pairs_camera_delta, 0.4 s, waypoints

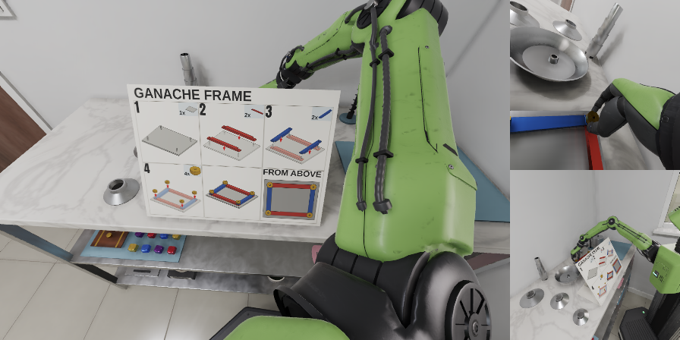R 40 -206 733, 0 67 74, -75 -49 44, 11, tips 14 29 125, 17 66 126, 7 45 69, -10 42 62. Base. Head -38 48. Camera 448, 0 -67 -74

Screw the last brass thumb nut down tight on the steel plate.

position x=+0 y=+0 z=+0 rotation rx=-0.1 ry=-0.1 rz=+0.0 grip=+7 thumb thumb_x=+3 thumb_y=-5 thumb_z=+0 index index_x=-3 index_y=+5 index_z=+0 middle middle_x=+0 middle_y=+0 middle_z=-1 ring ring_x=+0 ring_y=+0 ring_z=+0 | base forward=+0 left=+0 turn_left=+0.0
